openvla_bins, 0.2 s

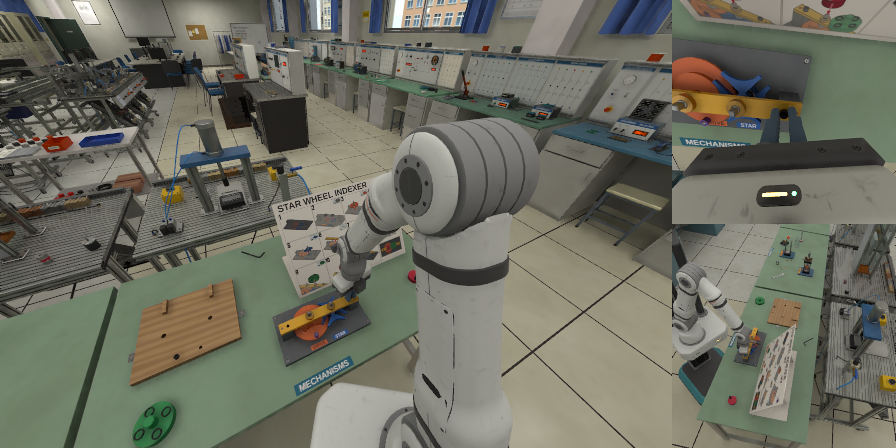R 46 228 710, 0 76 65, 79 -40 46, 12. Base. Camera 715, 0 -76 -65

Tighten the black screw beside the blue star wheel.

128 128 128 128 134 133 1 128 128 128
